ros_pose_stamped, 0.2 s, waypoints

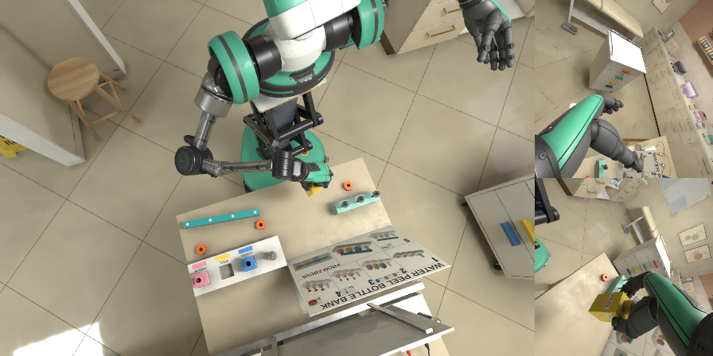R 404 -107 207, 35 -1 -94, 0 100 -1, 38, tips 15 19 124, 24 72 125, 6 72 125, -10 42 56, -22 42 51. L 384 316 544, 86 -39 -34, -22 -87 44, 96, tips 15 12 123, 21 -106 124, 4 -106 125, -13 -107 122, -28 -104 102. Base. Camera 543 -348 1110, -24 12 -96, 45 89 0
right_pose: {position: {x: 0.4037, y: -0.1067, z: 0.2072}, orientation: {x: -0.001, y: 0.985, z: -0.004, w: 0.175}}
right_gripper: {position: 0.0383}
right_thumb: {thumb_x: 0.0155, thumb_y: 0.0189, thumb_z: 0.1242}
right_index: {index_x: 0.0237, index_y: 0.0722, index_z: 0.1252}
right_middle: {middle_x: 0.0063, middle_y: 0.0722, middle_z: 0.1252}
right_ring: {ring_x: -0.0100, ring_y: 0.0422, ring_z: 0.0561}
right_little: {little_x: -0.0217, little_y: 0.0417, little_z: 0.0510}
left_pose: {position: {x: 0.3844, y: 0.3161, z: 0.5443}, orientation: {x: 0.818, y: 0.025, z: 0.516, w: 0.253}}
left_gripper: {position: 0.0960}
left_thumb: {thumb_x: 0.0150, thumb_y: 0.0120, thumb_z: 0.1231}
left_index: {index_x: 0.0211, index_y: -0.1056, index_z: 0.1242}
left_middle: {middle_x: 0.0040, middle_y: -0.1062, middle_z: 0.1253}
left_ring: {ring_x: -0.0126, ring_y: -0.1069, ring_z: 0.1215}
left_little: {little_x: -0.0281, little_y: -0.1044, little_z: 0.1022}
base: {forward: 0.0000, left: 0.0000, turn_left: 0.000}

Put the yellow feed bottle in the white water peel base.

right_pose: {position: {x: 0.4199, y: -0.1599, z: 0.2203}, orientation: {x: 0.006, y: 0.985, z: -0.013, w: 0.170}}
right_gripper: {position: 0.0230}
right_thumb: {thumb_x: 0.0175, thumb_y: 0.0453, thumb_z: 0.1172}
right_index: {index_x: 0.0223, index_y: 0.0587, index_z: 0.1222}
right_middle: {middle_x: 0.0056, middle_y: 0.0589, middle_z: 0.1213}
right_ring: {ring_x: -0.0100, ring_y: 0.0427, ring_z: 0.0556}
right_little: {little_x: -0.0211, little_y: 0.0409, little_z: 0.0517}
left_pose: {position: {x: 0.3842, y: 0.3152, z: 0.5446}, orientation: {x: 0.818, y: 0.025, z: 0.516, w: 0.252}}
